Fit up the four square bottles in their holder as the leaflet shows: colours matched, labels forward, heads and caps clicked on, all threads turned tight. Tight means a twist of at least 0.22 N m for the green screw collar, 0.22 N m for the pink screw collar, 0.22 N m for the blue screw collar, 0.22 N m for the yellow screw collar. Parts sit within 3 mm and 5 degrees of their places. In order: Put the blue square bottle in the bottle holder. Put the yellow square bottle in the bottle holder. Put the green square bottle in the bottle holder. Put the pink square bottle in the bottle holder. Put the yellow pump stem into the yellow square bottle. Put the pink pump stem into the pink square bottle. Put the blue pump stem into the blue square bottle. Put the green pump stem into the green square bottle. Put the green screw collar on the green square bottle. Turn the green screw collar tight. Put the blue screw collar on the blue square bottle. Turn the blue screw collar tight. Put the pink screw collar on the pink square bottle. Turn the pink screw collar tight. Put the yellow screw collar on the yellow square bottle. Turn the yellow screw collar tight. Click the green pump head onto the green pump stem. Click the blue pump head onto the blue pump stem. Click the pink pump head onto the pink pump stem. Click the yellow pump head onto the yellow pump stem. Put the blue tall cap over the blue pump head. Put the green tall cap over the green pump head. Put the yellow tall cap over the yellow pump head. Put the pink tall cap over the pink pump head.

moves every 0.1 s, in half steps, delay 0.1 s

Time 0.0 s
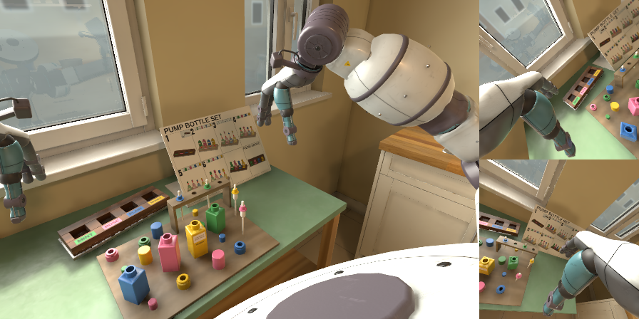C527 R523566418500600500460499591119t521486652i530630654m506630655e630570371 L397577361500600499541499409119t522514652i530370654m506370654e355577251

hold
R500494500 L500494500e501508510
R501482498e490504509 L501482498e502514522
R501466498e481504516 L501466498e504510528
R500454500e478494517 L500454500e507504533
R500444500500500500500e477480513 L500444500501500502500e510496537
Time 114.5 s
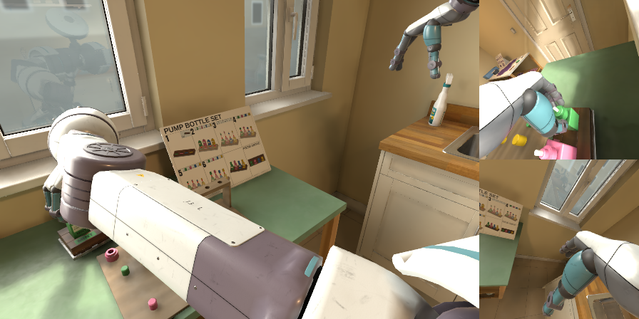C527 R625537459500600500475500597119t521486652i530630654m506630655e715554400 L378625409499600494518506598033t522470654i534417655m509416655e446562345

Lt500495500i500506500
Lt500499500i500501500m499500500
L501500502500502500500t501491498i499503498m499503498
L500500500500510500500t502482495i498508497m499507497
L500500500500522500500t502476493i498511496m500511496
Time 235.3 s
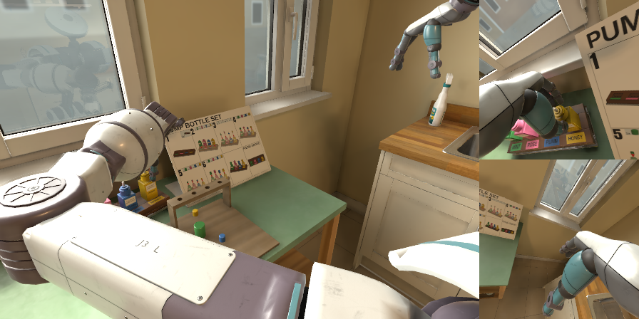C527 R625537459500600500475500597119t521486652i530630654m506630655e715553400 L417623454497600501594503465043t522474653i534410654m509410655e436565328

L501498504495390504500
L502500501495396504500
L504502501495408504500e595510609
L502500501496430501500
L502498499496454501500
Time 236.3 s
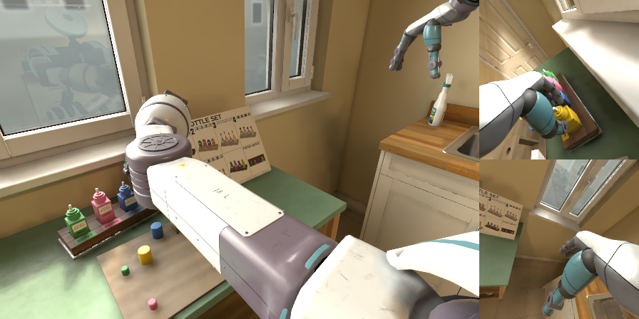C527 R625537459500600500475500597119t521486652i530630654m506630655e715553400 L417622454497600495570506571043t522474653i534410654m509410655e463567365

L501500502500502500500t499495500i500505500m500505500
L500500500500504500500m500505500
Lt500496500i500504500m500505500
Lt500496500i500504500m500505500
Li500504500m500505500
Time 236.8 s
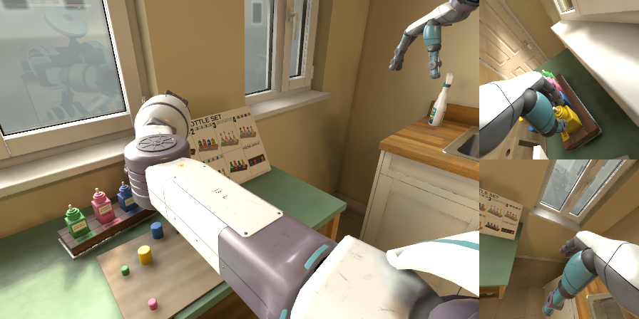C527 R625537459500600500475500597119t521486652i530630654m506630655e715553400 L417622454497600495572506570032t521469653i534416654m509417655e462567364

Lt500496500i500505500m500505500
Lt500501500i500505500m500500499
L500500500500502500500t500499500i499500500m500501499
L500500500500514500500t501489498i499503499m500505498
L500500500500532500500t502482496i499506498m500509498
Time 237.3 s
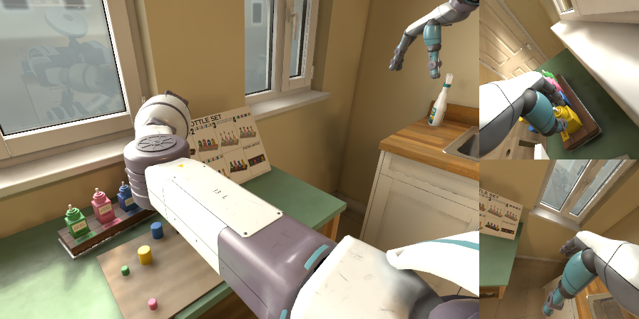C527 R625537459500600500475500597119t521486652i530630654m506630655e715553400 L417622454497600495573506569028t521468653i533420655m509420654e462567364

L499498498500558500500t501485496m500507498e434490433
L499498498499582498500t501484496i499507498m500508497
L499500496501600498500t501482495i499509497m500509496e410484386
L497498497501608498500t501480494i499510497m500510496
L499498496501612498500t501478493i499511497m499511496
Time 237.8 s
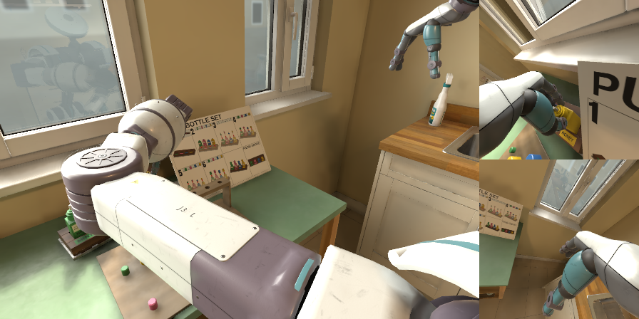C527 R625537459500600500475500597119t521486652i530630654m506630655e715553400 L417623454495600497599506509024t522466653i534420654m509421654e446565346

L499500498501612498500e436504381
L499500498503610495500
L498500499503606495500e460500409
L498498499503594497500
L498498499503584497500e483504453
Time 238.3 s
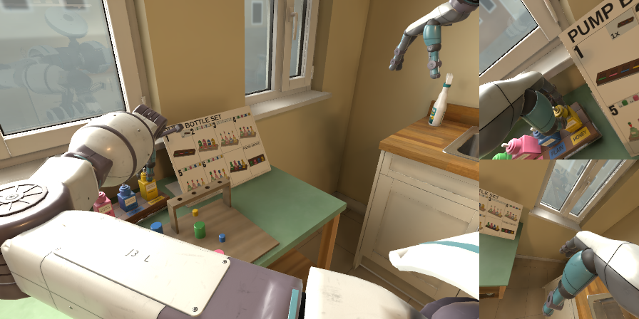C527 R625537459500600500475500597119t521486652i530630654m506630655e715553400 L417623454495600500564503423024t522465653i534420654m508421654e432564319

L498498501503574495500
L496500499503568495500
L498502501501566496500
L496500501501568496500
L498500501501566496500e511516530
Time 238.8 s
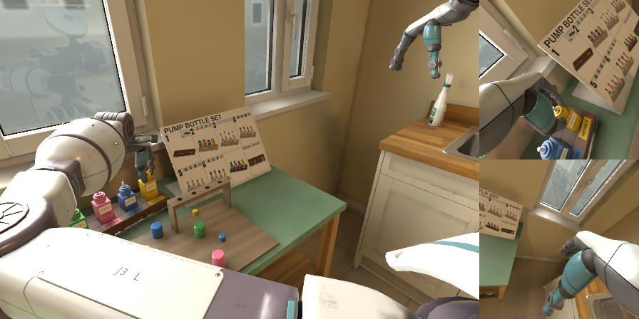C527 R625537459500600500475500597119t521486652i530630654m506630655e715553400 L417623454498600502504502400024t522465653i534420654m508422654e430567313

L498500501501556498500t500479494
L498498501499542498500
L500500500499522498500
hold
Lt499482495i498509497m501509497
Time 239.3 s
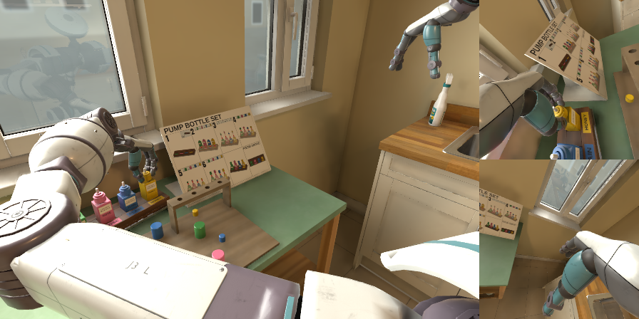C527 R625537459500600500475500597119t521486652i530630654m506630655e715553400 L417623454501600503468504405024t522465653i534420654m508422654e432571320

Lt499486496i498507498m501507497
hold
Li499507498
Lt500493498i500503499m500503499
L500500500498498501500t500499500i501500500m500500501
Lt500501500i500499500m500499500
L500500500500498500500
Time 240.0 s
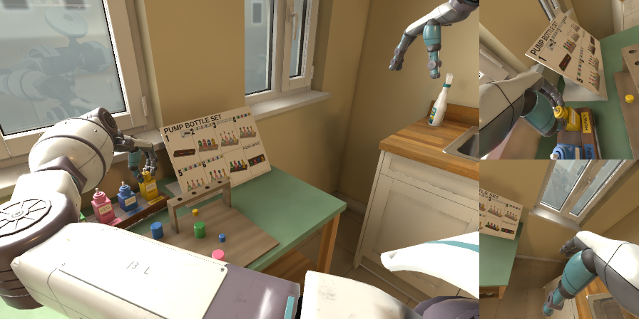C527 R625537459500600500475500597119t521486652i530630654m506630655e715553400 L417623454501600503468503405026t521467653i534420654m509421655e432571320

L500500500500496500500i499499500m500499500
L500500500500492500500t500501500i500498500m500498500
L500498500500484500500t500505500i500494500m500494500
L500498500502472499500t500508500i500492500m500489500
L501500498500458500500t500506500i500494500m500492500
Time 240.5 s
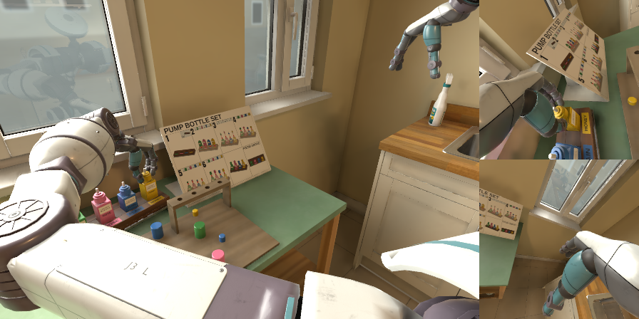C527 R625537459500600500475500597119t521486652i530630654m506630655e715553400 L417623454501600502475503403032t521469653i534416654m509417655e432570319

L501500498501446502500t500502500m500497500e489476468
L502500499501438502500t500499500
L502498501501434502500
L502502501501430502500
L502500501501426502500
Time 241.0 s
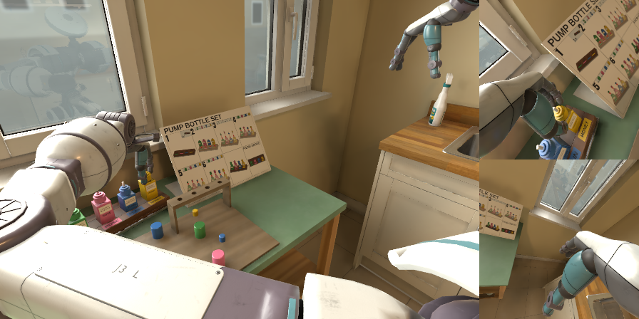C527 R625537459500600500475500597119t521486652i530630654m506630655e716553400 L417623454499600502523502403043t521474653i534410654m509410655e430566313

L502500501501420502500
L501500502499412502500
L501500502499406502500e529492573
L503500503499400502500
L503500503497396503500e552494606
